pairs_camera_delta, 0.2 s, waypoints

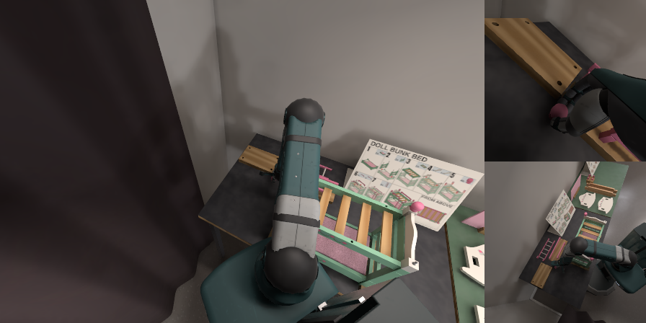R 171 88 1058, -12 61 79, 34 -72 60, 20, tips 15 28 124, 21 65 125, 4 61 125. Base. Camera 895, 0 -64 -77

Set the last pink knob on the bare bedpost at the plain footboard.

position x=+0 y=-5 z=-6 rotation rx=+0.0 ry=-0.1 rz=+0.0 grip=-15 thumb thumb_x=+1 thumb_y=+12 thumb_z=-3 index index_x=-1 index_y=-8 index_z=-2 middle middle_x=+0 middle_y=-3 middle_z=-1 | base forward=+0 left=+0 turn_left=+0.0
